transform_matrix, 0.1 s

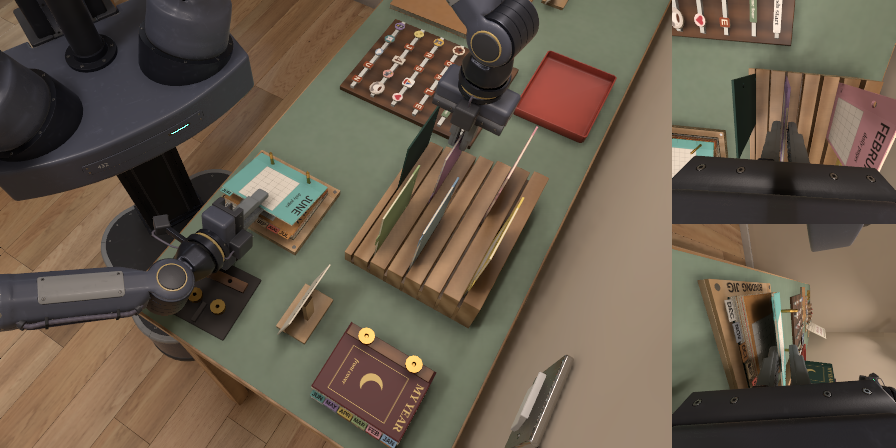R 345 114 866, -40 88 -26, -11 24 97, 13. L 483 421 961, -4 -2 -100, 91 40 -5, 8. Base. Camera 827 -42 1654, -41 26 -87, 56 83 -1
right matrix: -0.912 -0.112 -0.395 0.345 -0.411 0.236 0.881 0.114 -0.006 0.965 -0.261 0.866; gripper: 0.013
left matrix: -0.403 0.914 -0.044 0.483 0.915 0.403 -0.022 0.421 -0.002 -0.049 -0.999 0.961; gripper: 0.008
base: 0.000 0.000 0.000

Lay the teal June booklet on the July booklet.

right matrix: -0.912 -0.112 -0.396 0.345 -0.411 0.233 0.881 0.114 -0.007 0.966 -0.258 0.866; gripper: 0.028
left matrix: -0.403 0.914 -0.043 0.483 0.915 0.403 -0.021 0.421 -0.002 -0.047 -0.999 0.961; gripper: 0.000
